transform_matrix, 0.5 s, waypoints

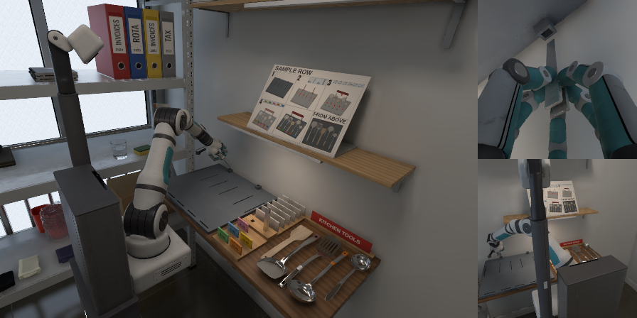R 699 402 125, 69 0 -72, 72 0 69, 10, tips 0 -16 146, 13 -3 144, 6 10 144, -6 10 144, -12 -4 144. Base. Camera -200 -707 748, 62 67 -41, 75 -66 6
matrix: 0.001 0.722 0.692 0.699 1.000 0.000 0.000 0.402 0.000 0.692 -0.722 0.125; gripper: 0.010; thumb: 0.000 -0.016 0.146; index: 0.013 -0.003 0.144; middle: 0.006 0.010 0.144; ring: -0.006 0.010 0.144; little: -0.012 -0.004 0.144
base: 0.000 0.000 0.000

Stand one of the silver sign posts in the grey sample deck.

matrix: -0.007 0.811 0.584 0.706 1.000 0.001 0.011 0.402 0.008 0.585 -0.811 0.119; gripper: 0.011; thumb: 0.000 0.012 0.125; index: -0.020 0.002 0.116; middle: 0.005 -0.014 0.130; ring: -0.003 -0.013 0.130; little: 0.020 0.001 0.118
